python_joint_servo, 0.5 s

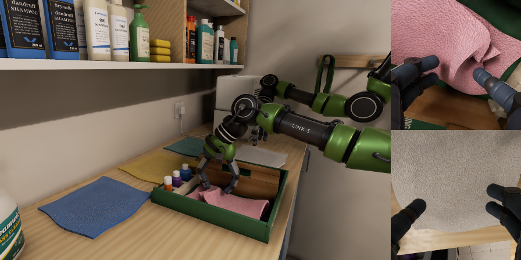R joints 15 14 89 42 -104 94, 549 -270 82, 0 1 -100, -14 -99 -1, 71, tips 0 -45 145, 12 44 147, -12 43 146. L joints -14 9 91 -20 -65 -148, 577 130 52, 0 0 -100, 97 26 0, 39, tips 0 29 145, 12 -28 146, -12 -28 146. Torso joints 757. Base. Camera 371 696 386, 43 -86 -27, -89 -45 2
right.servo_j([0.257, 0.249, 1.553, 0.727, -1.819, 1.634])
right.gripper.move(0.071)
right.move_thumb(0.000, -0.045, 0.145)
right.move_index(0.012, 0.044, 0.147)
right.move_middle(-0.012, 0.043, 0.146)
left.servo_j([-0.247, 0.156, 1.589, -0.349, -1.137, -2.585])
left.gripper.move(0.039)
left.move_thumb(0.000, 0.029, 0.145)
left.move_index(0.012, -0.028, 0.146)
left.move_middle(-0.012, -0.028, 0.146)
torso.move(0.757)
base.move(0.000, 0.000, 0.000)

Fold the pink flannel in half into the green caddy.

right.gripper.move(0.072)
right.move_middle(-0.012, 0.044, 0.147)
left.servo_j([-0.243, 0.161, 1.549, -0.347, -1.110, -2.578])
left.gripper.move(0.040)
